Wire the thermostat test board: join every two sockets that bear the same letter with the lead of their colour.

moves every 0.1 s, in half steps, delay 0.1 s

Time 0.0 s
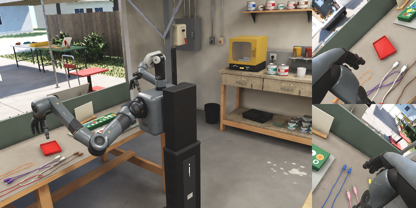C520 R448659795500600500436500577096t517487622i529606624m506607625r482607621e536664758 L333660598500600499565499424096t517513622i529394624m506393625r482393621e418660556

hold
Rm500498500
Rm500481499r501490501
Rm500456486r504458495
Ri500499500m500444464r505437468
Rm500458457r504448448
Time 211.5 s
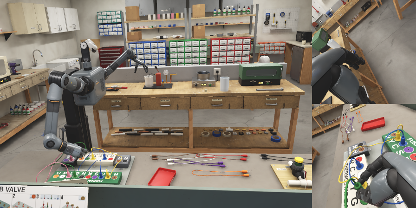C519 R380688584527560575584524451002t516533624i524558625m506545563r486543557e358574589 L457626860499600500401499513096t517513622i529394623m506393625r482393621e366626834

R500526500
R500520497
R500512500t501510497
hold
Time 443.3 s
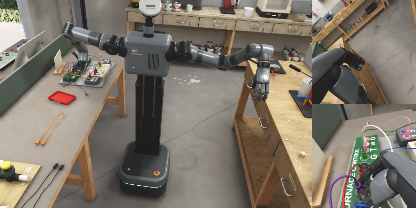C534 R342748733430571510532518593001t515534624i524558625m506545564r486543557e369641652 L643676543500600501513499599096t517513622i529394623m506393625r482393621e618676634

R500506500t503510497i499490496
R500506500t503512497i499488496
R498508499t503514496i499486495
R497510500498500499500t503516495i499485494
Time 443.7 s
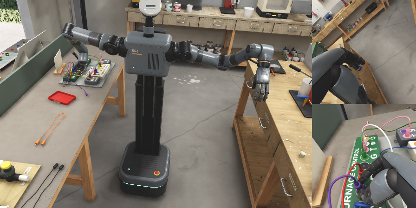C534 R342749733430571511532518593001t515534624i524558625m506545564r486543557e369642652 L644676543500600501513499599096t517513622i529394623m506393625r482393621e618676634

Rt503518494i498483493
R498512499t504519493i499481492
R497514500
R497512500
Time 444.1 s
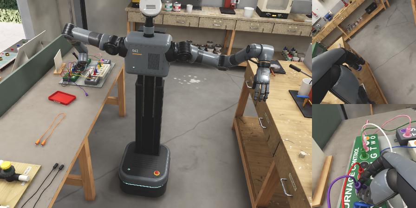C534 R342749733430571510532518593000t514535623i524557625m506545564r486543557e369643652 L644676543500600501513499599096t517513622i529394623m506393625r482393621e618676634

hold
R497502500
hold
hold
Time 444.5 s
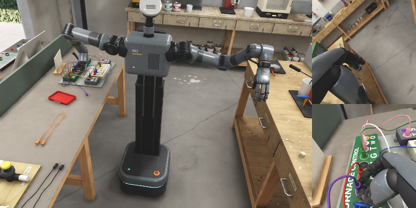C534 R342749733430571510532518593000t514535623i524557625m506545564r486543557e369643652 L644676543500600501513499599096t517513622i529394623m506393625r482393621e618676634

hold
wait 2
Rt504517495i498483493
R498502499t503509497i499491496m500499504r500498504
Rt503499500i500501499m500501507r500499505
